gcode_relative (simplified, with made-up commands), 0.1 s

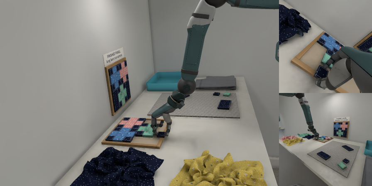R 613 -100 27, 5 12 -99, 92 -38 0, 19, tips 15 22 125, 15 69 126, 6 43 72. Base. Camera 685 837 518, 0 -95 -30, -99 3 -10

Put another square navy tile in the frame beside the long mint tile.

G91 G1 X0.4 Y-1.1 Z0.7 A-0.2 B0.2 C0.2 S15.9
